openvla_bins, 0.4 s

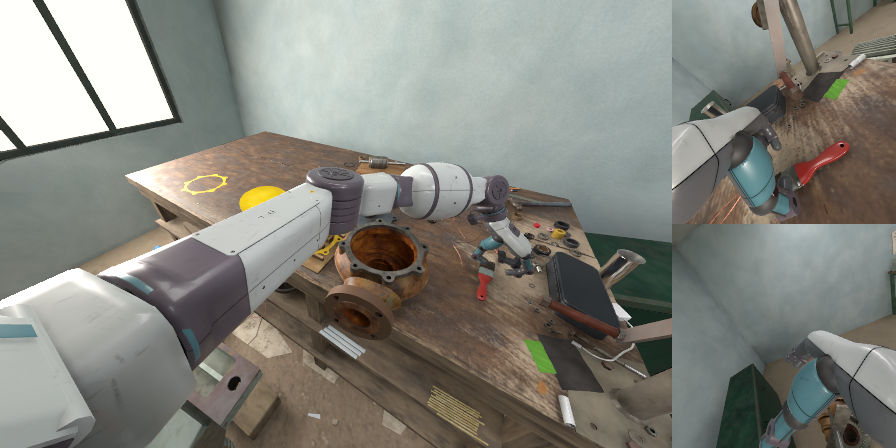R 727 -26 82, 65 7 75, 64 47 -61, 119, tips 21 -14 152, 30 130 154, 6 130 155. L 487 137 686, -1 78 62, -81 -37 46, 29, tips 24 -24 133, 25 -92 135, 8 -54 93. Base. Head 32 38. Camera 570, 0 -79 -61

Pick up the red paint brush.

128 128 128 128 128 128 255 128 128 128 128 128 128 128 128 128 123 137 143 126 127 127 62 128 128 128 128 128 128 128 128 128 128 128 128 128 128
